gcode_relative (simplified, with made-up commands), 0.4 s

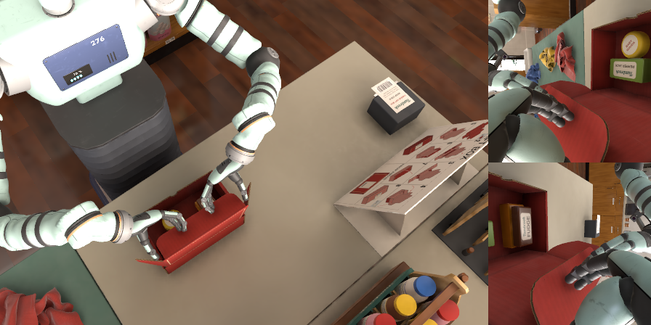R 543 -76 224, 61 15 -78, -29 96 -5, 69, tips 11 -3 104, 18 77 106, 3 81 105. L 545 85 224, 60 -16 -78, 32 95 5, 68, tips 12 1 105, 18 -78 106, 4 -81 105. Base. Camera 838 -93 1123, -35 27 -90, 59 81 1

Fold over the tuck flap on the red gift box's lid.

T1 G91 G1 X10.8 Y-10.3 Z14.3 A-0.5 B3.8 C-6.3 S70.5
T1 M100 (thumb) 2.1 0.4 0.2
T1 M100 (index) -0.8 3.5 -0.7
T2 G91 G1 X5.9 Y8.4 Z1.5 A2.8 B-1.7 C0.0 S68.5
T2 M100 (index) -1.1 -2.2 0.2
